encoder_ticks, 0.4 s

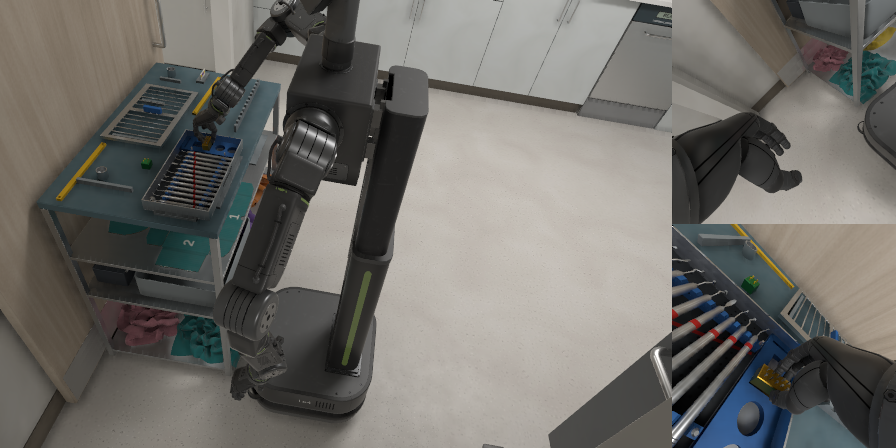R joints 83 61 -122 119 28 -55 88, 448 -257 886, -9 -4 -100, 99 -5 -8, 15, tips 12 24 104, 20 51 105, 5 52 105, -8 35 47, -18 35 43. L joints 20 55 -118 76 -48 -34 150, 141 380 596, -26 0 -97, -97 0 26, 30, tips 13 -18 105, 18 -61 105, 3 -60 105, -10 -61 102, -23 -62 92. Torso joints 805. Base. Camera -16 910 1807, 1 -70 -72, -98 -13 11
2995,2744,662,3397,2368,1423,3054,15,12,24,104,20,51,105,5,52,105,-8,35,47,-18,35,43,2277,2679,703,2911,1500,1657,3753,30,13,-18,105,18,-61,105,3,-60,105,-10,-61,102,-23,-62,92,805,0,0,2048

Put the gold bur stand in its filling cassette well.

2942,2778,675,3408,2237,1462,3132,0,14,42,98,18,42,102,5,45,102,-8,35,47,-18,34,44,2278,2679,703,2911,1501,1657,3753,30,13,-18,104,18,-60,105,3,-60,105,-10,-61,102,-23,-62,92,805,0,0,2048
